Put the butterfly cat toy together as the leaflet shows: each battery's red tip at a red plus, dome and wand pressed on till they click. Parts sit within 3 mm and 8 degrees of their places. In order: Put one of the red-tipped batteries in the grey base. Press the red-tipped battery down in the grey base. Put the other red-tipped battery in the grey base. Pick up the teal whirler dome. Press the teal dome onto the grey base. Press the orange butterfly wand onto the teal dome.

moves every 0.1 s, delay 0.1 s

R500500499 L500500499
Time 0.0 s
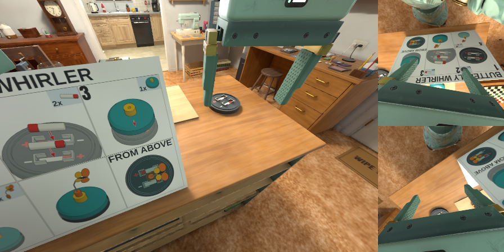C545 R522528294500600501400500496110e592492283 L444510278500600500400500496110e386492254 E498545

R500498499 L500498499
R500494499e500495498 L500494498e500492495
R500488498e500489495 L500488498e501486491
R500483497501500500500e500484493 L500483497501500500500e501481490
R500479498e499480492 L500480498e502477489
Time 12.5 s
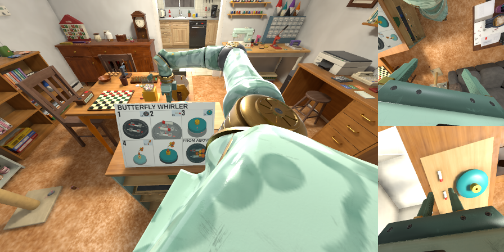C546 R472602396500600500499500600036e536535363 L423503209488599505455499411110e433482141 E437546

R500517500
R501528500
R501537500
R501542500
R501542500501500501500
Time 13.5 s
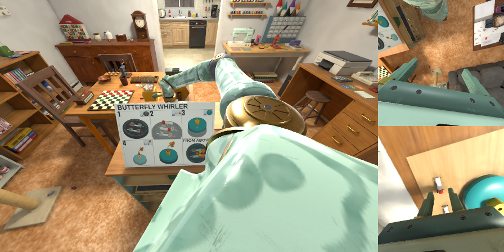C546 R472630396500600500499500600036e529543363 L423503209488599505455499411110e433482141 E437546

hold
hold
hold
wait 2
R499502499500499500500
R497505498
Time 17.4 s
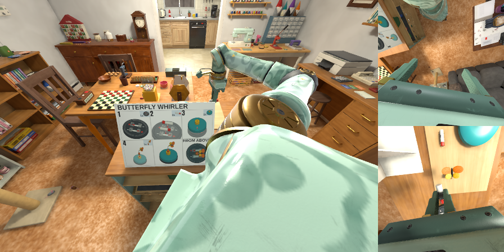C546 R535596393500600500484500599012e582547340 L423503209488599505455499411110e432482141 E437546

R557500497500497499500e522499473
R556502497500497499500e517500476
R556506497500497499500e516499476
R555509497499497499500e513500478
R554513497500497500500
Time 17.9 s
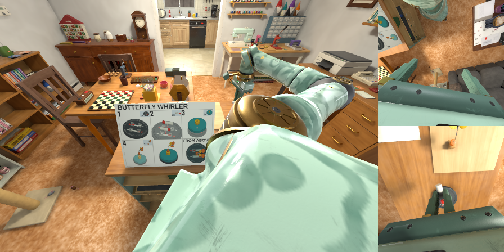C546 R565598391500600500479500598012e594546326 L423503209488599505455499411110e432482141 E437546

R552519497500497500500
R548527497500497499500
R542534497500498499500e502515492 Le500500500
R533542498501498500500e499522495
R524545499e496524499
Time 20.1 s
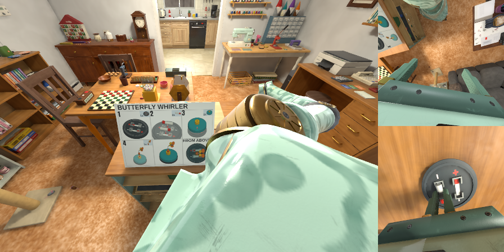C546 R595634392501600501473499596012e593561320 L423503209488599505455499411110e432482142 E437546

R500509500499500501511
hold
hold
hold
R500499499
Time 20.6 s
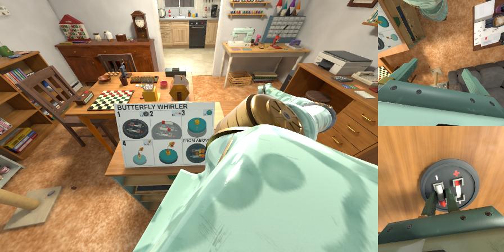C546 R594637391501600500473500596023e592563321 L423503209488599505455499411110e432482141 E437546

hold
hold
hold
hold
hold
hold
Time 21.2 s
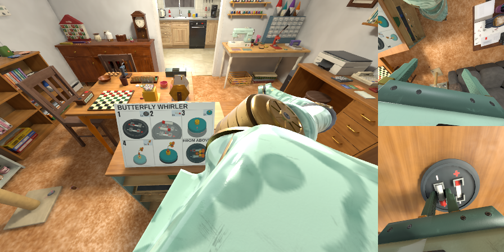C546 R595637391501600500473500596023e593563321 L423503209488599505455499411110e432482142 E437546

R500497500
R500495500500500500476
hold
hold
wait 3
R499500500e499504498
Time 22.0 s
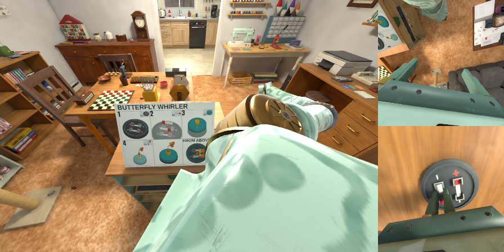C546 R595636391501600500473500596012e593562321 L423503209488599505455499411110e432482141 E437546

hold
R499502499
R500503499
R500504499500500500511
hold
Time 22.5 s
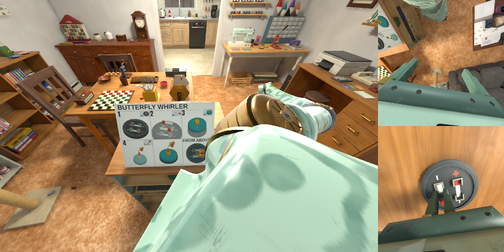C546 R594636392501600501473500596012e593563321 L423503209488599505455499411110e432482142 E437546

R500503500
hold
hold
hold
hold
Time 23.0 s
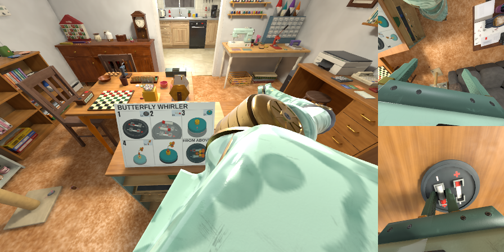C546 R594637391501600500473500596023e592564321 L423503209488599505455499411110e432482142 E437546

R500488500
R500475500
R498464500
R495457501500501500512e507480497
R487452502e506479498
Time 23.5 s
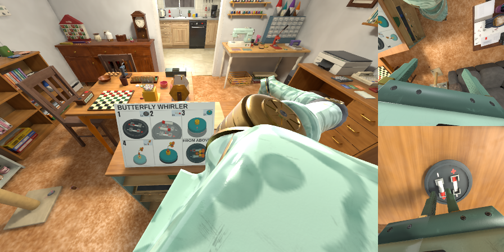C546 R594625391501600501473500596023e595558320 L423503209488599505455499411110e432482142 E437546

R478451502500502500500e505477500
R468456502500502500500e502480504
R459462502499503501500e498482508
R452470503499504501500e495488512
R448478503500504500500e491495518
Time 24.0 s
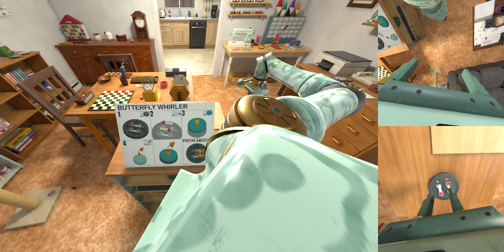C546 R578602392501600501477500597035e596547321 L422504209488599505455499411110e432482142 E437546

R444485504500504500500e488499521
R443491503500504501500e486501523
R443495503500504501500e483502525
R443498503499505501500e479501527
R443501503499505500500e477502527
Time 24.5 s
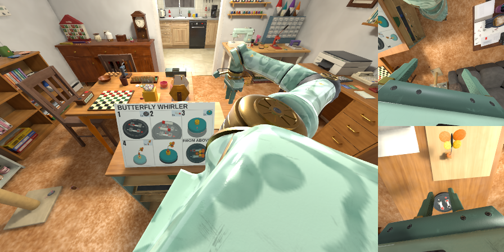C546 R548596393501600501485500599035e590546331 L423503209488599505455499411110e432482142 E437546

R443502503500504500500e475501527
R444506503501504501500e472500527
R445510503500504501500e470499526
R447515503500504501500
R449522503500504501500
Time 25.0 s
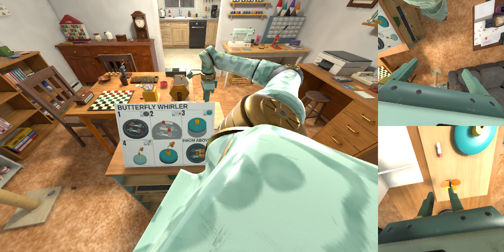C546 R518599395501600500493500600035e575546347 L423503209488599505455499411110e432482142 E437546

R454530503501503501500
R461537502501503501500
R471545502
R481548502501501501500
R490540501501501501500
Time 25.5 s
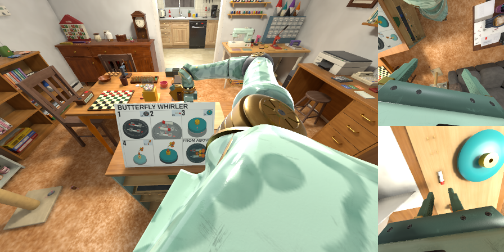C546 R497619396502600500498500600035e556541358 L423503209488599505455499411110e433482141 E437546

R497526500
R500516500
R501510500
R501505500
hold
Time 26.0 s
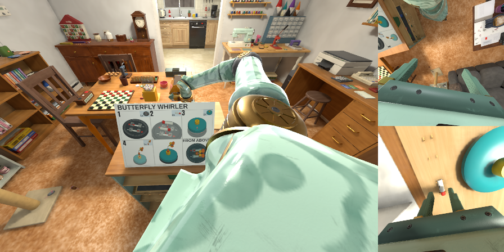C546 R495630396501600500499500600035e548541360 L423503209488599505455499411110e432482141 E437546

hold
hold
hold
R500508501
R500516502500499501500
R500517502
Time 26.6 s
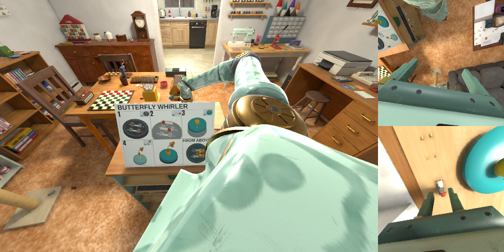C546 R495633396500600500499500600035e548541361 L423503209488599505455499411110e432482142 E437546

R500515501500499500500
R501510500
R500505499
R500502500
hold
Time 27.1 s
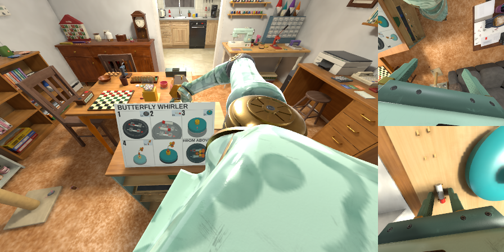C546 R495639396500600500498500600035e544543362 L423503209488599505455499411110e433482141 E437546

hold
R500499499500500500465
hold
hold
hold
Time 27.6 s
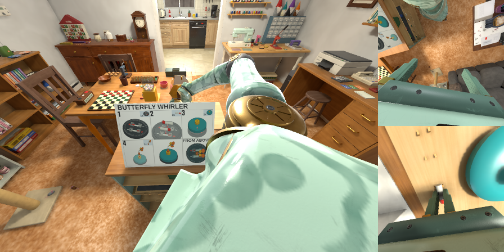C546 R495639396500600500498500600012e544543362 L423503209488599505455499411110e432482142 E437546

hold
hold
R501488500
R501475500
R501463500500501500500
R503454499500503500500
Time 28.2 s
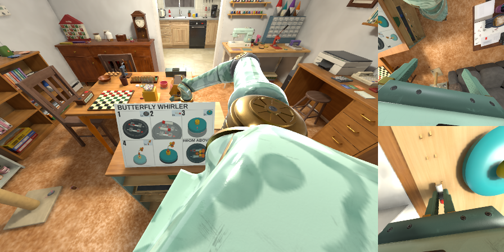C546 R495632396500600500498500600012e547542361 L423503209488599505455499411110e432482141 E437546

R508448499499508500500
R514447500499513500500
R521449501499519499500
R528452501500524499500
R534459501500530499500
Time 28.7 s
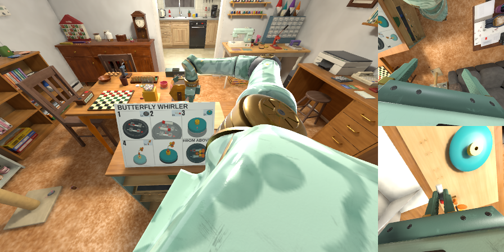C546 R503605397499600500521500598012e561541356 L423503209488599505455499411110e432482141 E437546

R538467501499533499500
R540475501499534499500
R541481502500535499500
R542486502500536499500
R542489501500536499500e517508485
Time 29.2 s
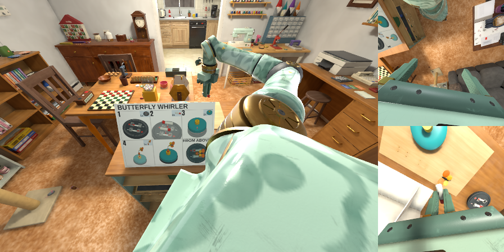C546 R524590398499600500573500568012e574544347 L423503209488599505455499411110e432482141 E437546

R541493501500535499500
R540496502500535499500
R541497502500535499500e515497486
R541498501500535499500e515494486
R541499501500535499500e514495486
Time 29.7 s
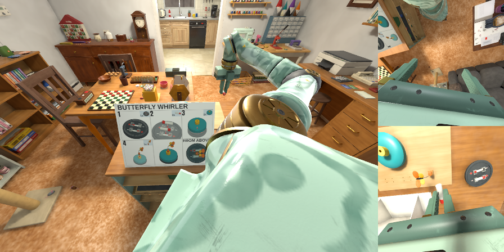C546 R545587399500600500600500509012e583546339 L423503209488599505455499411110e432482141 E437546

R541501502500534499500e511495485
R541504502501534499500
R541507501501534499500
R541511501500535500500e507503490
R540516501500535500500
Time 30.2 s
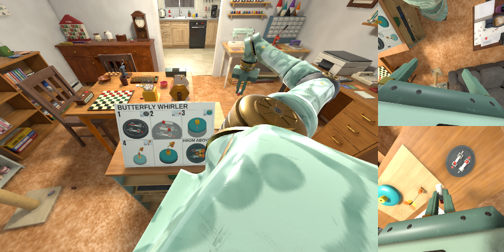C546 R567590400500600500585500447012e589545332 L423503209488599505455499411110e432482141 E437546

R540524501501534499500
R539532501501532499500e503512494
R533541501500528499500
R528547500500523499500
R519551500501516499500
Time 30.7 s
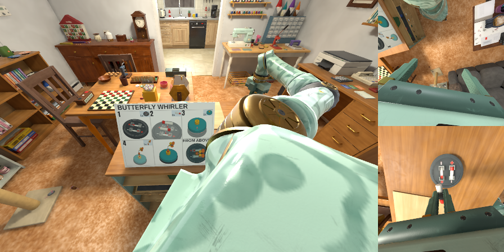C546 R587607401500600499541499409012e591551329 L423503209488599505455499411110e432482142 E437546

R512552500501511499500e491529500
R506540500e491524501
R502526500501502500500
R500515500
R500510500
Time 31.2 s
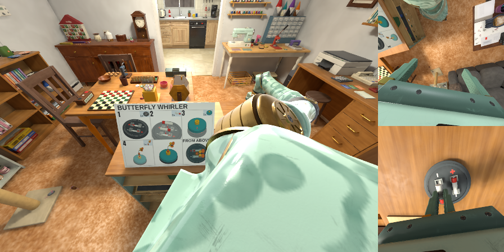C546 R592628401500600500527500404012e587563329 L423504209488599505455499411110e432482141 E437546

R500505500
hold
hold
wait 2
R499503500
R498506500
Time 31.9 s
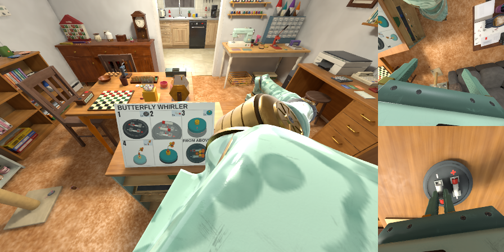C546 R592630401500600500527500404012e586564329 L423504209488599505455499411110e432482141 E437546

R498507500500500501500
R499508500
R500509500
R500509500
R500508500
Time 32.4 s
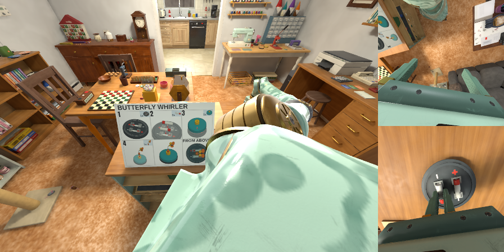C546 R591634401499600500527500404012e585566330 L423504209488599505455499411110e432482141 E437546

R500505500500500500511
R500502499
R500501499
hold
hold
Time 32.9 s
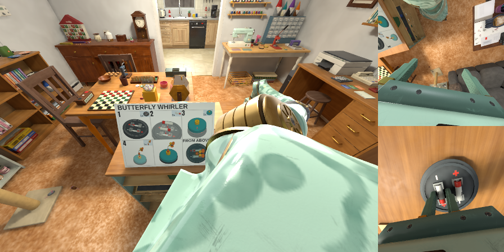C546 R591637401499600500527500404023e584568330 L423504209488599505455499411110e432482141 E437546

hold
R500488500
R499476501
R494467502500497499500
R487464503500494499529e507484500
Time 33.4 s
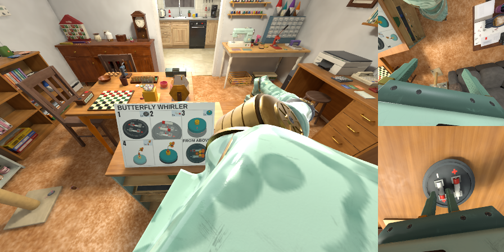C546 R591630402500600500528500404023e586565330 L423504209488599505455499411110e432482141 E437546

R474465507500489498500e503485503
R462469511501484497500e499485508
R453475514502480496500e494488513
R451481514502479496500
R449485514502478496500
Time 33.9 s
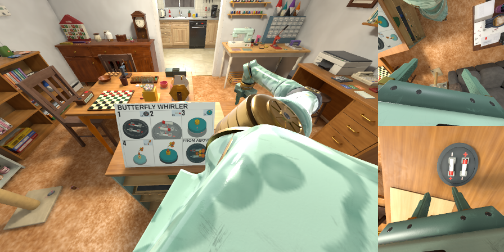C546 R573614406505600504552500415052e587557332 L423503209488599505455499411110e432482142 E437546

R449488514502477496500
R448490514503477497500e483494519
R447492515504478498500
R447492515504478498500
R447493515504477498500
